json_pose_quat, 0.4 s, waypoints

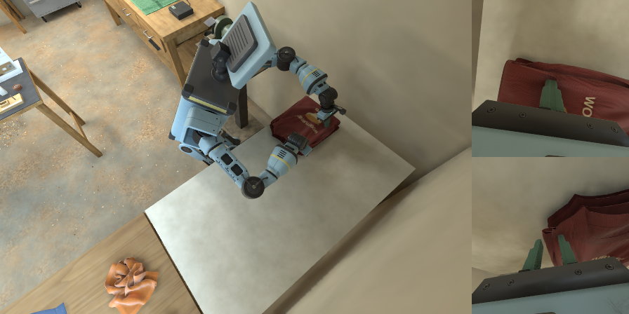R 556 -129 84, 32 34 -89, -75 66 -1, 31. L 676 50 84, 23 -14 -96, -66 -75 -5, 0. Base. Camera 373 -818 1215, -14 46 -88, 98 17 -7
{"right": {"position": [0.556, -0.129, 0.084], "rotation": [0.220, -0.399, 0.885, 0.093], "gripper": 0.031}, "left": {"position": [0.676, 0.050, 0.084], "rotation": [0.025, 0.925, -0.355, 0.132], "gripper": 0.000}, "base": [0.000, 0.000, 0.000]}

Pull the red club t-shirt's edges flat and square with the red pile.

{"right": {"position": [0.561, -0.133, 0.083]}, "left": {"position": [0.677, 0.050, 0.083]}}
